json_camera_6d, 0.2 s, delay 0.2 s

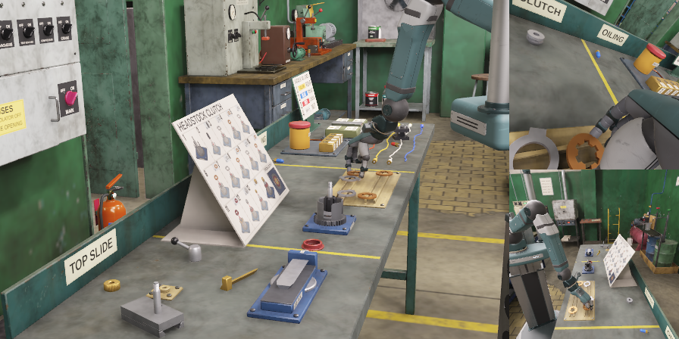R 302 5 2046, -14 98 17, -47 -21 86, 30, tips 15 15 124, 15 76 125, 6 43 72. Base. Camera 543, -2 -97 -25
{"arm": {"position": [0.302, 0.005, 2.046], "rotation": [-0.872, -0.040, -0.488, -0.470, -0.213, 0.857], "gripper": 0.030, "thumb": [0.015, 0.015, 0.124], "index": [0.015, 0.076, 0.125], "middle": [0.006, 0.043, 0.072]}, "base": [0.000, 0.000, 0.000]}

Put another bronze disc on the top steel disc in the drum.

{"arm": {"position": [0.302, 0.003, 2.045], "rotation": [-0.873, -0.038, -0.486, -0.468, -0.214, 0.857], "gripper": 0.016, "thumb": [0.015, 0.020, 0.123], "index": [0.016, 0.072, 0.125], "middle": [0.006, 0.043, 0.069]}, "base": [0.000, 0.000, 0.000]}
